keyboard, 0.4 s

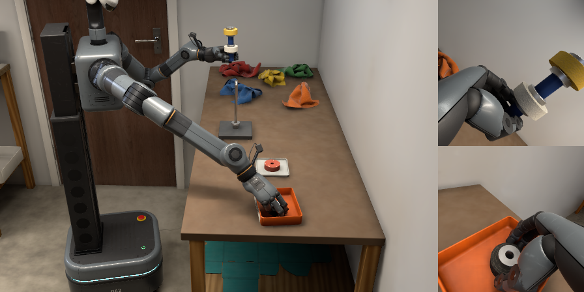R 181 909 1245, 38 90 21, 50 -1 -86, 51, tips 17 12 124, 27 80 125, 6 79 124, -14 43 57. L 47 645 1954, 48 0 -88, -88 0 -48, 17, tips 18 -31 123, 25 -64 124, 6 -65 124, -14 -43 56. Camera 934, 0 48 88, 100 0 0

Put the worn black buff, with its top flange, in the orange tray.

R> r1 z2 thumb -2 -18 2 index 1 10 1 middle 0 10 1 L> x15
